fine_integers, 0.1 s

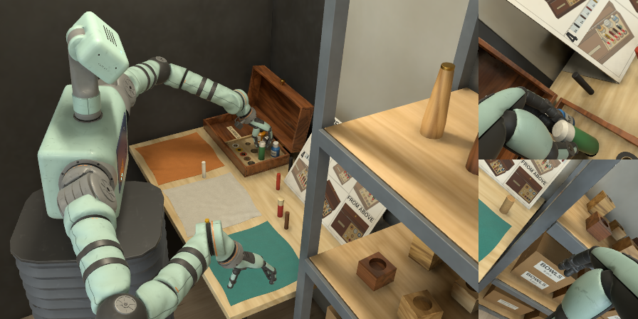R 400 -258 202, 0 0 -100, 99 17 0, 81, tips 13 -10 103, 18 89 104, 3 90 105. L 502 482 94, 0 -5 -100, -100 -8 1, 15, tips 13 -24 104, 18 -55 105, 4 -50 105. Base. Camera 313 -1149 1218, 5 81 -59, 100 -6 0
39996,-25836,20224,-20209,-24039,-5,8060,1270,-1043,10328,1783,8904,10426,340,8967,10526,50183,48233,9374,22827,-21026,468,1534,1250,-2418,10441,1821,-5454,10532,370,-4971,10512,0,0,0

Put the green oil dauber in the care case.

40009,-25835,20217,-20201,-24032,-23,8060,1258,-1031,10331,1785,8896,10429,337,8960,10529,50198,48189,9051,22830,-21024,462,16,1361,-3319,10228,1704,-4666,10273,377,-4829,10463,5,-16,-5
